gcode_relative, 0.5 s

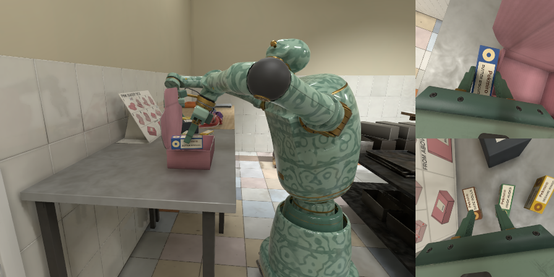R 638 -383 926, 0 -31 -95, -100 -4 1, 46. L 565 115 934, 44 -3 -90, -7 -100 -1, 41. Base. Camera 561 905 1131, -8 -97 -25, -100 8 0

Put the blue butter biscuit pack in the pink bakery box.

T1 G91 G1 X36.9 Y-21.1 Z-7.6 A-0.1 B0.0 C-0.6 S46.0
T2 G91 G1 X-2.2 Y-77.2 Z-30.4 A0.2 B0.2 C-5.3 S35.3
